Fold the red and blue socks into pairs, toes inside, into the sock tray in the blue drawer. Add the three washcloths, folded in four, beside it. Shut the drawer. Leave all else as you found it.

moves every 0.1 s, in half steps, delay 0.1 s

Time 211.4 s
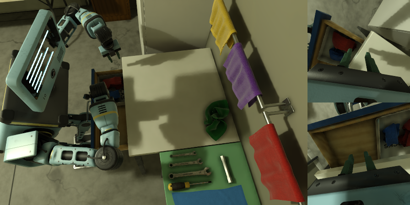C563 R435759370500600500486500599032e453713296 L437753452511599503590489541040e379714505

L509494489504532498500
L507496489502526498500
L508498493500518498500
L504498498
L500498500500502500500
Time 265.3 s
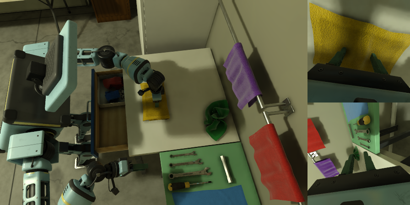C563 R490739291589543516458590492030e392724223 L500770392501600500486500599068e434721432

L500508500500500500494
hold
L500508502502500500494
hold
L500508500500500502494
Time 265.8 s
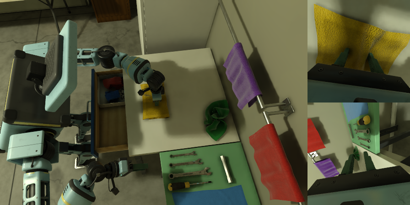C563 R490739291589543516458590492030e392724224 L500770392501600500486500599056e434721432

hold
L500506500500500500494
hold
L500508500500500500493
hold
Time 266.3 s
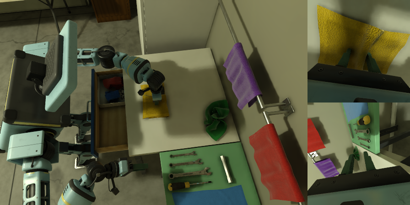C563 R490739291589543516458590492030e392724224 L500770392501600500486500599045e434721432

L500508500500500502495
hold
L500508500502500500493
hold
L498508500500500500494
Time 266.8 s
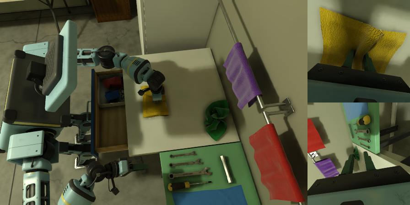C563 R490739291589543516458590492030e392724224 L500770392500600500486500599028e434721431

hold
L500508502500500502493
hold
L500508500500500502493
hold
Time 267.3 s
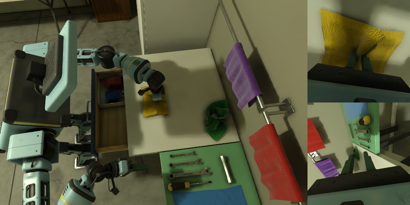C563 R490739291589543516458590492030e392724224 L500770392500600500486500599014e434721431

L500506500500500500493
L500508500500500500493
L500508500500500500494
L500508500500500500494
L500508500500500500494
hold
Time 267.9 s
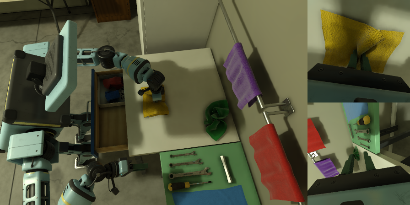C563 R490739291589543516458590492030e392724224 L500770392501600500486500599011e434722432

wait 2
L500496500
L498492500
L498482500500498502500
L498472500
L496466499
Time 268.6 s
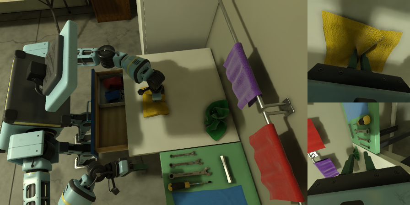C563 R490739291589543516458590492030e392724224 L500768392500600500486500599011e434721432

L496464499502500500500
L498464500
L498468498500498500500
L498474500500498500500
L498482502
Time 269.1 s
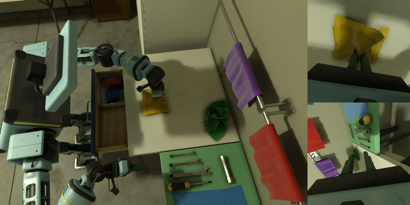C563 R490739291589543516458590492030e392724224 L499758392500600500485500599011e433716430

hold
hold
L500500500
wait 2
Le500488498
Le498476500
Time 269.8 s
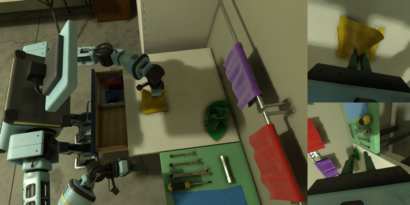C563 R490739291589543516458590492030e392724224 L499756392499600500485500599011e433715430

R500500500 Le498474500
Le498478500
L500500500e495480495
Le495476493
Re502500500 L498496500e495474493
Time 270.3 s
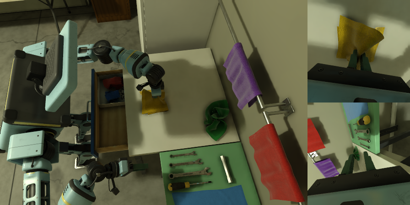C563 R490739291589543516458590492030e392724224 L499756392500600500485499599011e432709430

L496478497e494462491
L493456495
L487442492
L484442487
L479460482
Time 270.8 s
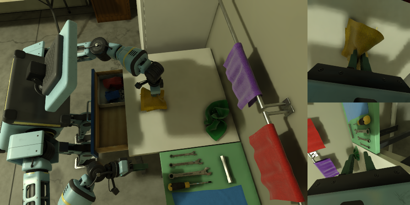C563 R490739291589543516458590492030e392723224 L497748391500600500485500599011e431702429

L472480475
L465490469
L460494462
L453496455e493482507
L449498448e492480501
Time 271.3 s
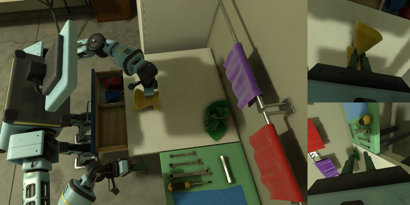C563 R490739292589543516458590492030e392723224 L489742383500600500485500599011e429697431

L447498446e492482497
L445498445
L445498445
L445500445
L446500449498500500500
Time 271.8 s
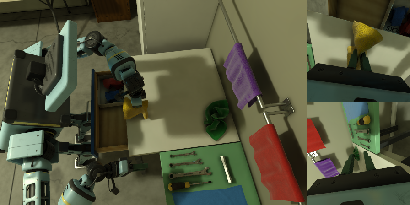C563 R490739291589543516458590492030e392723224 L476741370500600500485500599011e428693429

L449502454496500499500e494486491
L451502456496500499500
L449504454496500501500
L449506454494500501500
L449510456494500499500
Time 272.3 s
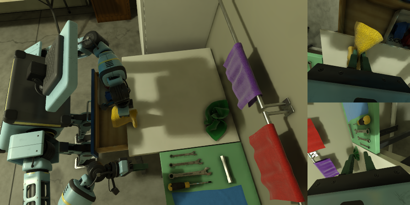C563 R490739291589543516458590492030e392724224 L461742356500600498485502599011e426690426

L449510456494500499500
L447510456494500499500e495490483
L447512456
L454512461496500499500
L465510469494500501500
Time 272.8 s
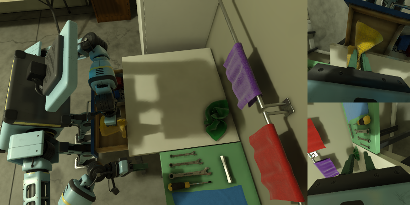C563 R490739291589543516458590492030e392724224 L448744345501600494485506599011e425689422

L477506482
L489502492
hold
L500500498
hold
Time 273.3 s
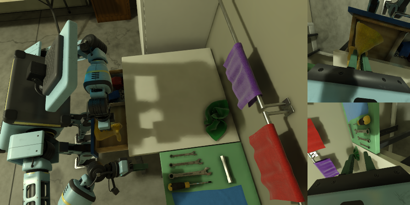C563 R490739291589543516458590492030e392724224 L442746340501600492485508599011e425689420

hold
hold
hold
hold
hold
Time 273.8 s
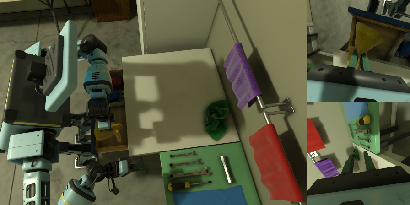C563 R490739291589543516458590492030e392724224 L442746339501600492485508599011e425689420

hold
hold
hold
hold
hold
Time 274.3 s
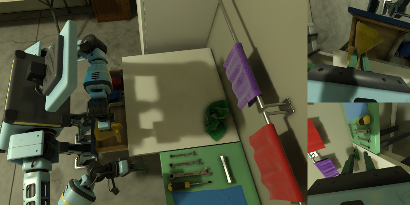C563 R490739291589543516458590492030e392724224 L442746339501600492485508599011e425689420

hold
hold
hold
hold
hold
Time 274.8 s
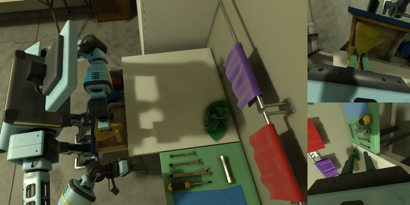C563 R490739291589543516458590492030e392724224 L442746339501600492485508599011e425689420

hold
L498514500496500499500
L496528499494500499500
L496542501492500499500
L496552501490500498500e509516518
L496556501488500498500
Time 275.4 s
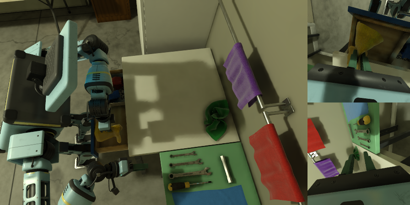C563 R490739291589543516458590492030e392724224 L441752339501599489485512598011e427692422

L494554501488500498500
L495552503488500498500
L497550504488500498500
L497546504488500498500
L499544504486500497500
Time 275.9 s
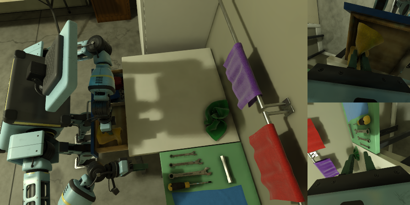C563 R490739291589543516458590492030e392724224 L440766340503598479486521597010e429698427

L499542504484500497500e506522521
L497540506484500499500
L497534506484500499500
L499532508484500497500
L500526512484500497500
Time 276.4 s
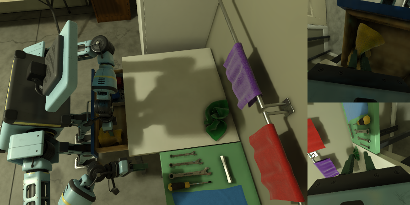C563 R490739291589543516458590492030e392724224 L439776341505595468486533594010e431705434

L499520516486500497500
L496516520486500499500
L496514524486500499500
L495514526486500497500e494512544
L496514524488500498500
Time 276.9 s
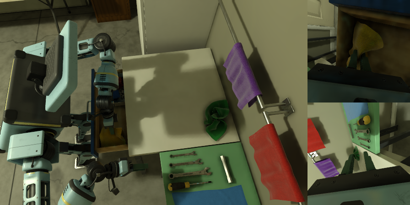C563 R490739291589543516458590492030e392724224 L439783345507589456486545588010e431710444

L496514522488500498500
L496514522488500498500
L496516524488500500500
L498518522490500500500
L498518522490500498500
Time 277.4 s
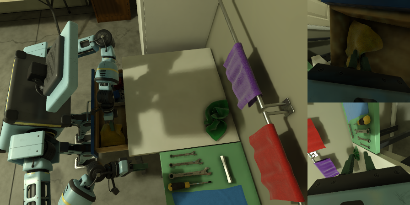C563 R490739291589543516458590492030e392724224 L438786352509584447488554583010e429715455

L496516520490500498500
L496516520490500498500
L497518518490500498500
L499518518492500499500e487518526
L497516518492500499500e488514522
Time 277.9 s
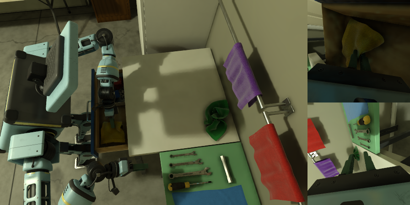C563 R490739291589543516458590492030e392724224 L437792358510579439488562578010e426722464

L497516516492500499500e487520524
L495520515492500501500
L500512512
L501508508496500499500
hold
